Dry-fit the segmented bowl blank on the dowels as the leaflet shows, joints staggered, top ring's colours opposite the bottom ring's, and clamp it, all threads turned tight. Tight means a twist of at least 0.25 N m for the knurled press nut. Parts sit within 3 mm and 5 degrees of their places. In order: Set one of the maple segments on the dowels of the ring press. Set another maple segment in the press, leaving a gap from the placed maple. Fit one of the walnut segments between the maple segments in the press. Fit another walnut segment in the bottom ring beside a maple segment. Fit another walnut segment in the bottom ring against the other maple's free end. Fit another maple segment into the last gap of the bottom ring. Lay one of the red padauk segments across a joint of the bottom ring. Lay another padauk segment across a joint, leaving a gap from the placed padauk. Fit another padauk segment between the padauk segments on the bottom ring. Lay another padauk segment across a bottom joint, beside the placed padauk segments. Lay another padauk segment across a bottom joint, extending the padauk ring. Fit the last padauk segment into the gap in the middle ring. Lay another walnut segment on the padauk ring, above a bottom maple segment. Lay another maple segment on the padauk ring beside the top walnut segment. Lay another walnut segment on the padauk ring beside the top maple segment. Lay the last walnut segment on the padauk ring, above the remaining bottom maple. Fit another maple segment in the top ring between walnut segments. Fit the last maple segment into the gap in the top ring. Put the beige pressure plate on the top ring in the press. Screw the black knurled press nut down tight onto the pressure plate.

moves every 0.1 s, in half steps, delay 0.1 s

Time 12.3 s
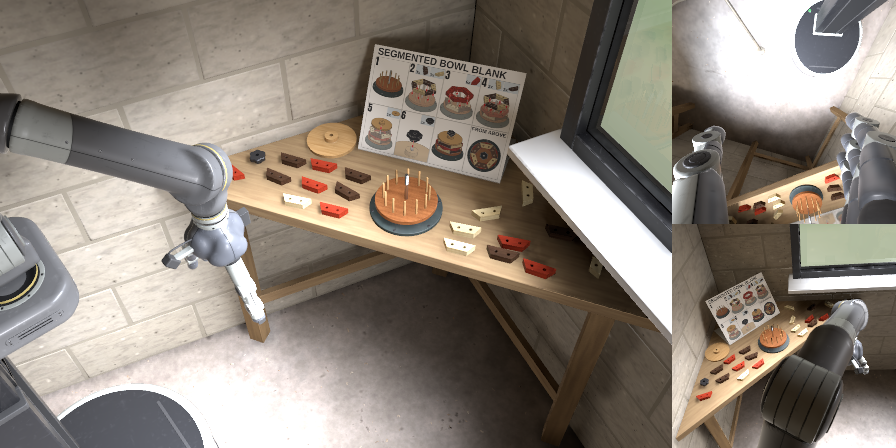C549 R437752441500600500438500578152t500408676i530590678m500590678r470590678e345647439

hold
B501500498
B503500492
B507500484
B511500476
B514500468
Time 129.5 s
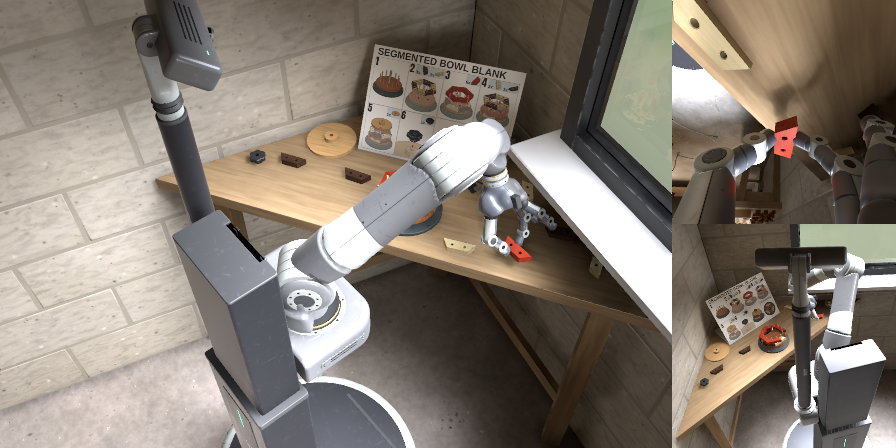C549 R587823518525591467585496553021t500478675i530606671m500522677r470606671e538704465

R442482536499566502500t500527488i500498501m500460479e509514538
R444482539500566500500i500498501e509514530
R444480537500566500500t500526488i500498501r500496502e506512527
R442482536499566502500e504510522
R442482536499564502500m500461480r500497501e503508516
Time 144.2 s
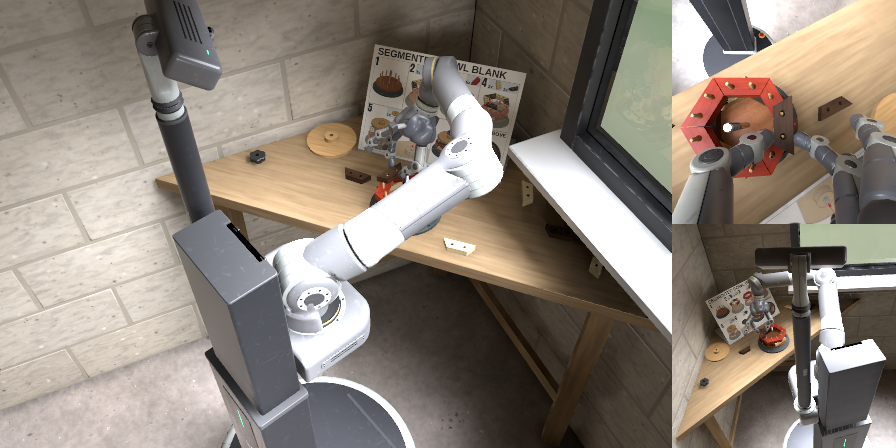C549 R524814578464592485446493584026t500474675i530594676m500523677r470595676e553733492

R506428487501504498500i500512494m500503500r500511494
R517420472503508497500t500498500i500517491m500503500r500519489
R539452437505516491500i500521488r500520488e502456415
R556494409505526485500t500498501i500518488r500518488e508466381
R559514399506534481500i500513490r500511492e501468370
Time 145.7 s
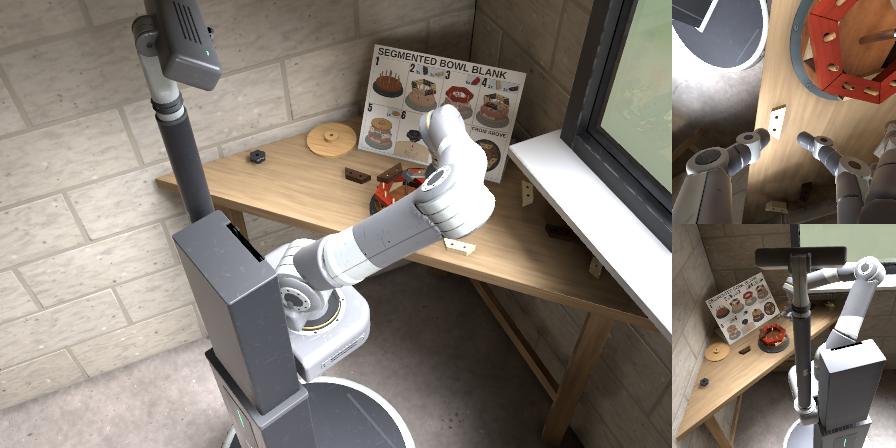C549 R553815531515599497526499597036t500469676i530624657m500528678r470625657e538705444

R505544491496510492500
R501522496
R500506500501500498500
hold
hold
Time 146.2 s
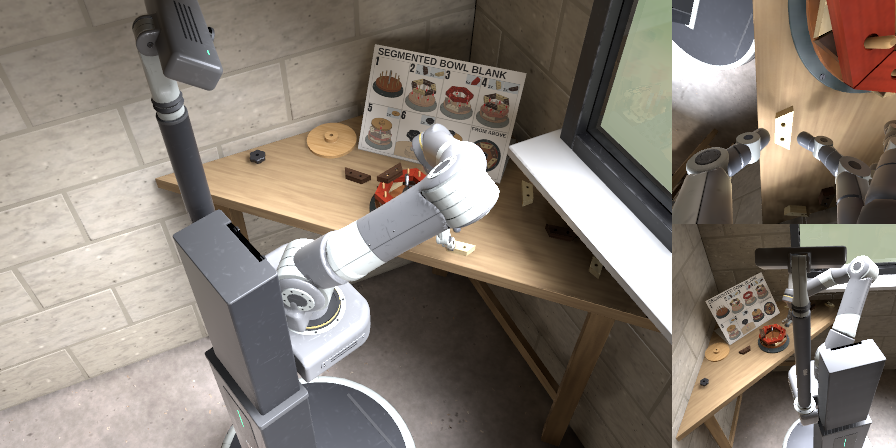C549 R555826528521597492536500593036t500469676i530624657m500528678r470625657e540706449

hold
R500512500
R500526500
R500532500
R500532500t500505500m500497501
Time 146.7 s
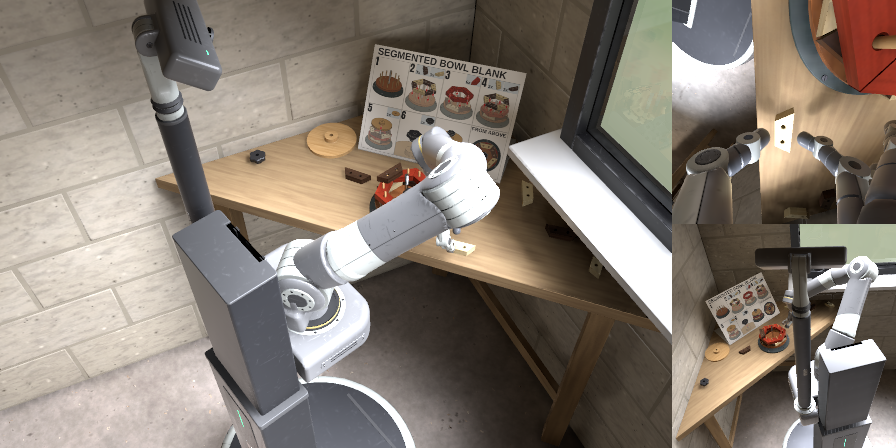C549 R555828528521597492536500593036t500469676i530624657m500528678r470625657e542707450

R500524500t500506500m500496501
R500514500
R500506500t500506500m500494500
Rt500501499m500498499
Rt500512496i500497503m500482493r500498502
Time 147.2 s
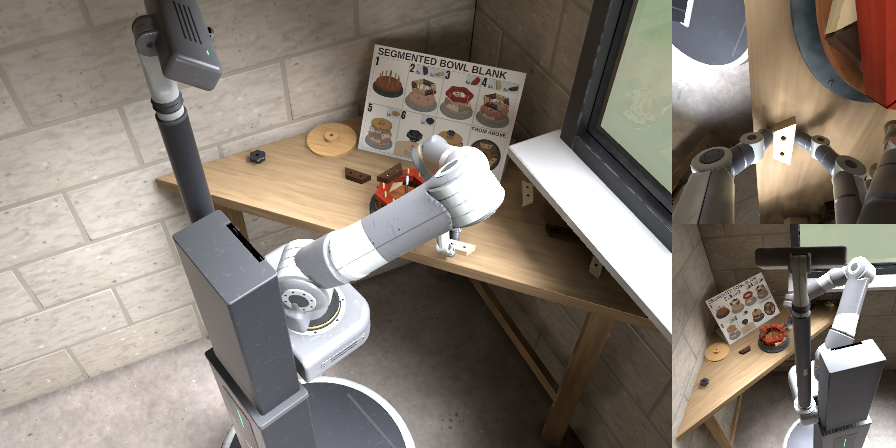C549 R555834528521597492536500593027t500474676i530624657m500524678r470625657e544710452

Rt500523491i500494505m500468485r500494505
R499500502t500530487i500493506m500459478r500491508
R498480506i500492506r500492507
R494456511t500526489i500492506m500463481r500492506e484482491
R488432524t500520492i500492506m500470487r500492506e478474497
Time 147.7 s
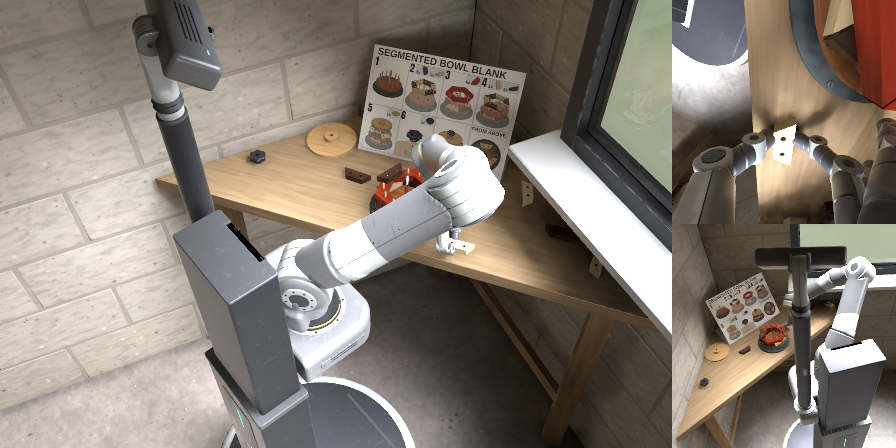C549 R555832528521597492536500593020t500477675i530618663m500520677r470617664e543709452

R481422540t500514495i500492505m500478492r500491506e473470512
R474418555t500516494i500492505m500476490r500496502e471472524
R470418562t500518493i500492505m500471488r500499501e475476534
R466422569t500521492i500492505m500468485r500498501e479480546
R463432578500502500500t500523490i500492504m500465482r500496502e485486560
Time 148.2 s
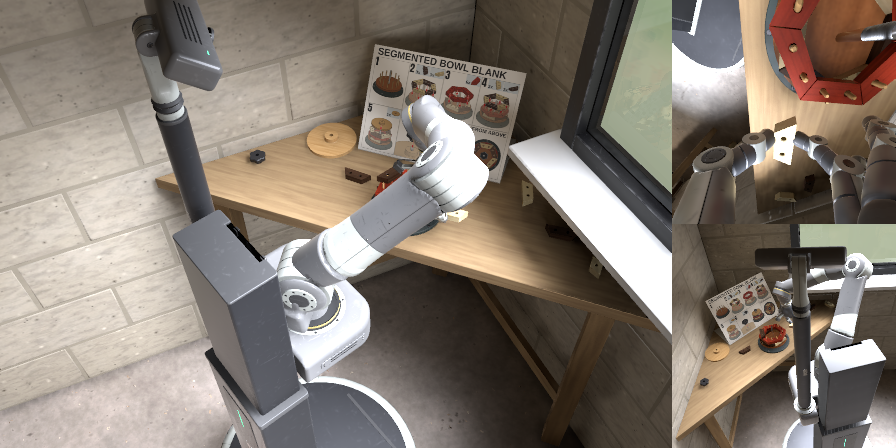C549 R549811540521597492536500593021t500477675i530606671m500521677r470606671e536701456

R457452591t500525489i500493503m500462480r500498501e492498577
R452472600500502500500t500523490i500495502m500465483r500497501e496508591
R452494600i500496502r500497502e499520596
R454512592500502500500t500520492m500468485r500496502e502528595
R464528575t500523491m500465483r500496502e504532581
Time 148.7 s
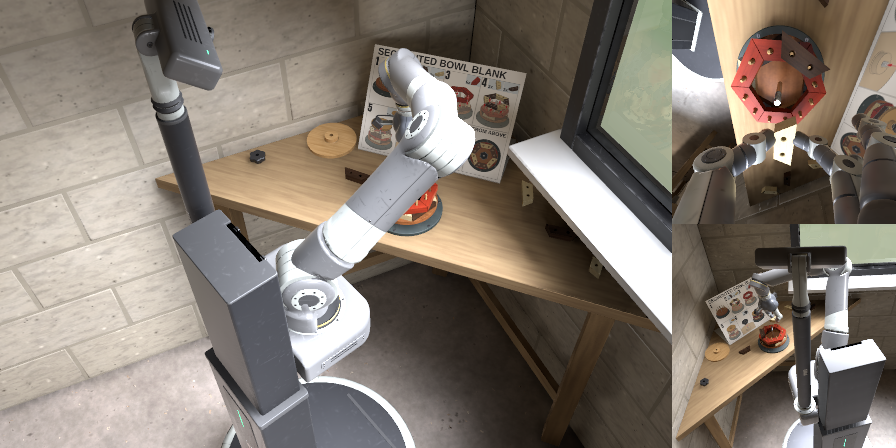C549 R537800565521597491537500593020t500477675i530596676m500521677r470602673e534702478

R472540556502502501500t500524490m500463482r500499500e507532563
R483538533r500498500e509526538
R493530515r500498501e507518517
R499516504t500521491m500467484r500496502e505508504
Rt500516494i500497501m500474489r500494502e503502499
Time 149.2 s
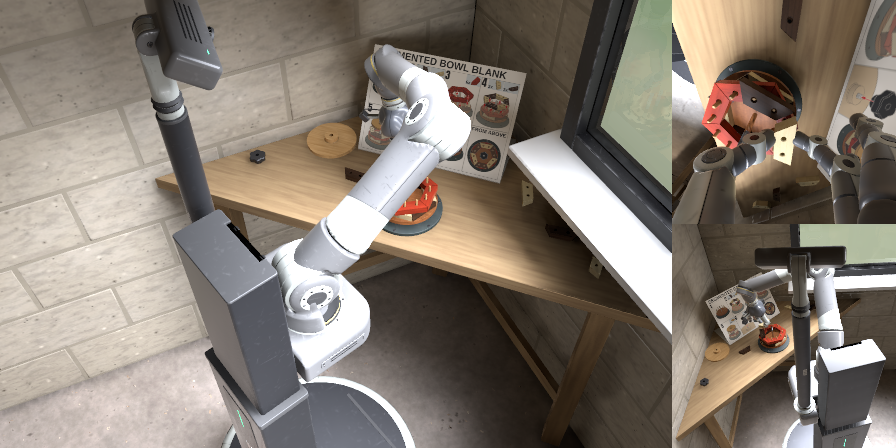C549 R530809579520597491539501592020t500477675i530594677m500521677r470598675e535709493

Rt500510497i500496501m500483494r500495502
Ri500498501
Ri500501500r500501500
Rm500483494
hold
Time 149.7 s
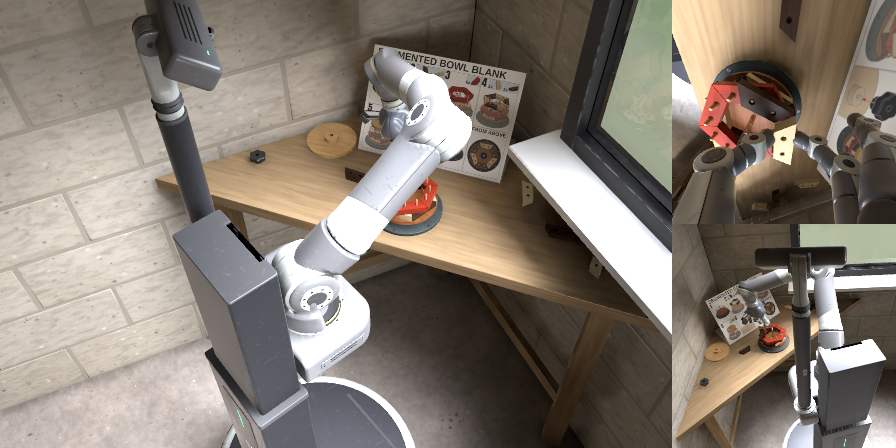C549 R530809579520598491539500592021t500477676i530593677m500521678r470594677e535710493

Rt500510496i500501499m500484494r500501499
hold
R501502498501498496500
R501504498502498494500
R500510500
R500516500
R502520501
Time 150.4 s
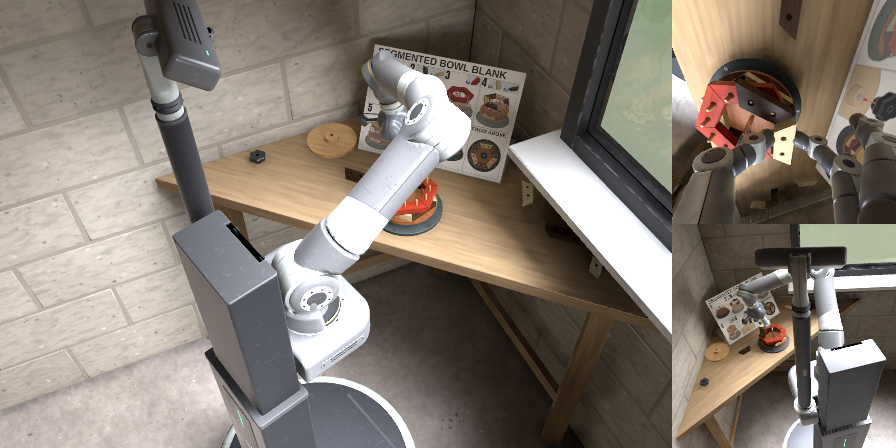C549 R530811578523597492538498592021t500476675i530594676m500521678r470594676e535709493

R500518500
R499514502t500508498m500488496
R499510502t500506498m500490496
Rm500491497
hold
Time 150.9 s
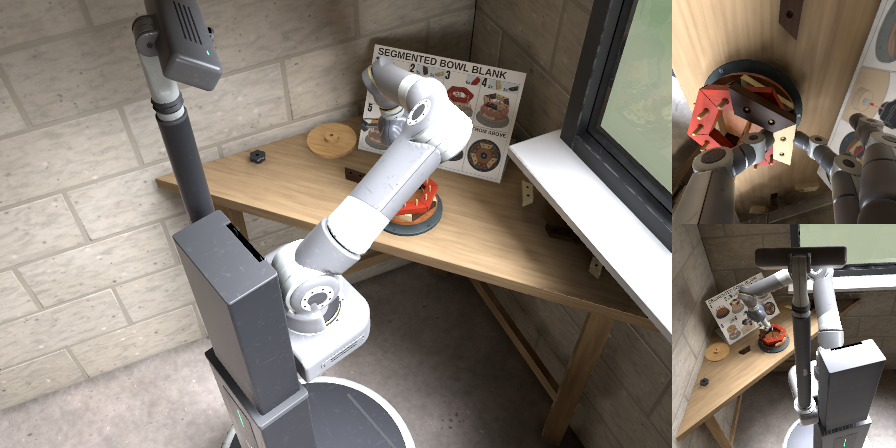C549 R530815579523597492538498593022t500476675i530595676m500521678r470594676e536711495

Rt500508498i500501500m500489497
Rt500509497m500488496
Rt500507498m500490497
R502500501t500502499i500499500m500497499
Rt500499500m500501500
R500498500t500498500m500502500
R500492500t500497500m500504500
R500476500t500496500m500504500
R497460501t500496500e493486489
R484458505504508508500i500510495m500503500r500510495
R471466512507518517500i500517491r500517491
